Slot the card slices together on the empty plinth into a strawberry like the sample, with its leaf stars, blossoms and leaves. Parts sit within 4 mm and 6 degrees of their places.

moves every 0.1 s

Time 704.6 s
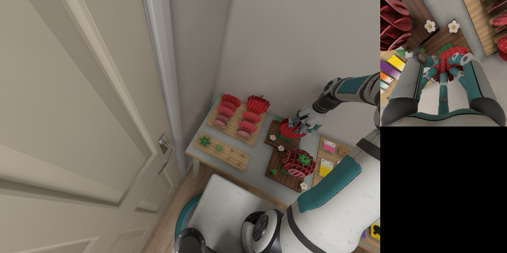C561 R634668340499600498549503587026t500478646i524496647m513516646r487516646l477495647e588545274

R500484496501494500500m499500500r501500500l502500500
R500490495501489500500i497500500m499499500l502500500
R500495495501486500500t500501501l502500500
R500498495501485500500i498499500r501499500
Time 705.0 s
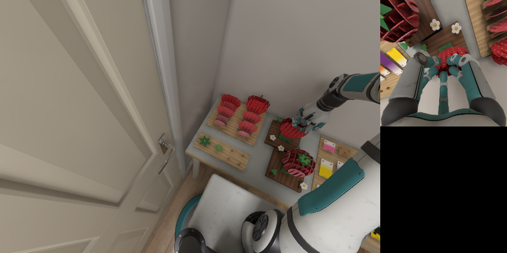C560 R634664339500600499539501592025t500479646i521495647m512516646r488517646l479495647e586542271

R500500495501485500500
R500502495501486500500
R500505496501492500500l501499500
R501508498i499500500
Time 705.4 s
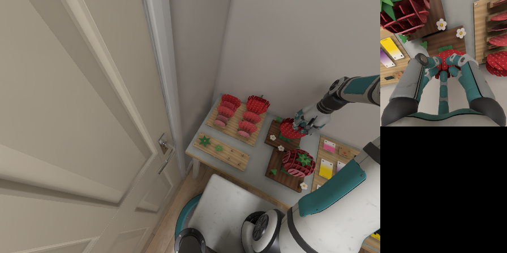C560 R634665337500600500518500598023t500480647i519494647m512516646r489516647l480495647e586542270

R501508500
R501506500
hold
Rm499501501
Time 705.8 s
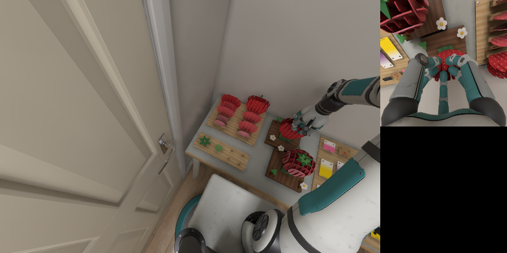C560 R634667337500600500518500598023t500480647i519494647m512515646r489515646l481494647e587543271

hold
hold
R500499499t500499500i501499500m500503501r499502501
R500496499
R498486501500501500500m501503501
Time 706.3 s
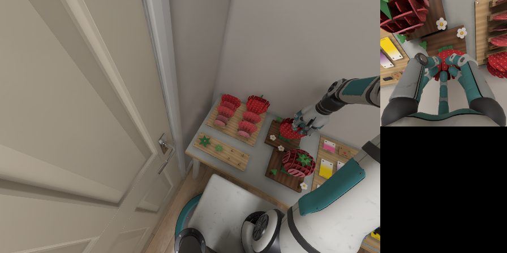C560 R634667337500600500518500598024t500479647i519494647m511516647r488516647l481494647e587543271

R495476505500503500500m501501500
R487473515500505500500m501500500
R479475527500507500500
R473482536500508500500
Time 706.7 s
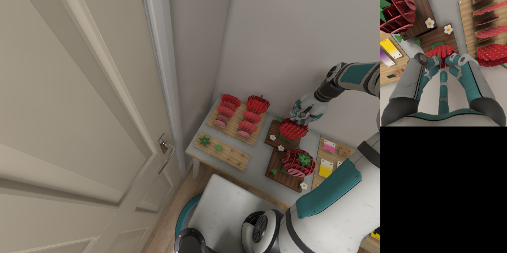C560 R627655347500600500527500596026t500479647i520493647m512517647r488517647l481494647e583541271

R470489540500508500500r500500499
R469495541500508500500
R469498541501508500500
R469501541501508500500
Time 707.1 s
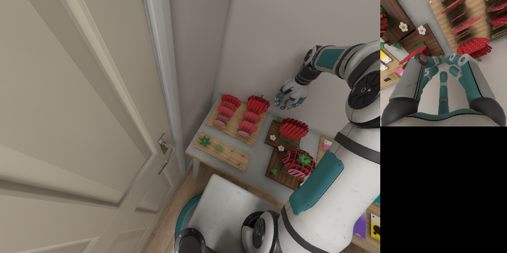C561 R613654366501600500539500592026t500479647i520493647m512517647r488517646l481494647e579545279

R469503540501508501500
R471509538501507501500
R474515534500507500500
R482520523500505500500
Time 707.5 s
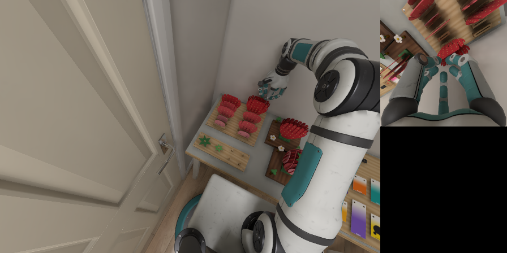C561 R601659382501600499549500587026t500479647i520493647m512517647r488517646l481494647e576554291

R491522512
R497518504
R499511500
R500505498501500500500
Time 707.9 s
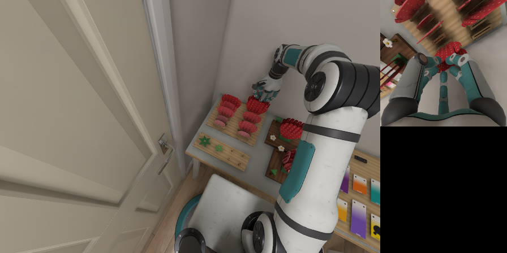C561 R599666384500600499549500587026t500479647i520493647m512517647r488517646l481494647e576558296

hold
hold
R501511498
R502522498501500501500
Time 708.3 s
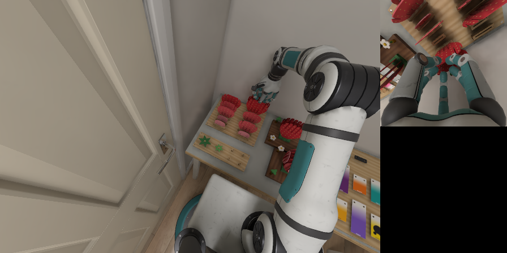C561 R600669384500600500549500587026t500479647i520493647m512517647r488517646l481494647e576559296

R502522499
R501516499
R500510497500500500500
R499505496
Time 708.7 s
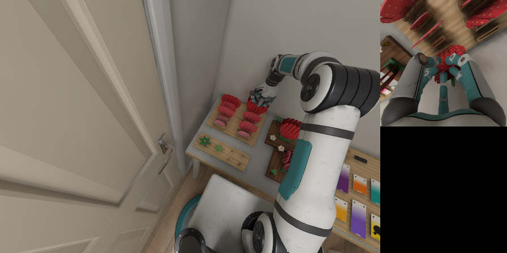C561 R600677384499600500549500587026t500479647i520493647m512517647r488517646l481494647e577562298

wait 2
R500499499
hold
Rt500502500i497501500m499498500r500499501l502501500
Rt500505500i494502500m497495500r502497501l505502500
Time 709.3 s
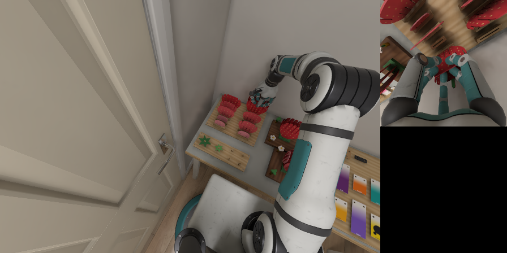C561 R599677384500600500549500587025t500480647i519494647m512516647r488517647l482494647e577562299

Rt500505500l505502500
Rt500505500i494502500m496495500r504495500l506502500
Rt500505500i494502499m496495499r504495499l506502499
Rt500505500i494502499m496495499r504495499l506502499
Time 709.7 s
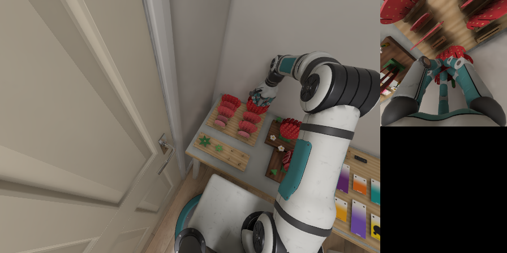C561 R599677384500600500549500587014t500485647i513495647m509512647r491513647l487496647e577562299

Rt500506499i494502499m499499499r504495499l506502499
Rt500506499i494503499r500499499l506502499
Rt500506499i492503501r500500499l507503501
Rt500506499l508503501
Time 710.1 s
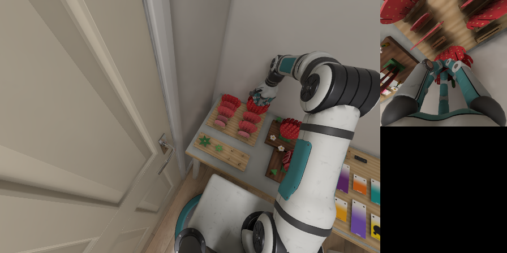C561 R599677384500600500549500587011t500489648i510497650m508513647r492513647l490497650e577562299

R501498499t500505499i492502500m499497499r501497499
R501490498t500505496i491502493m497493497r504493497l508502493
R500482497
R496480491t500505496
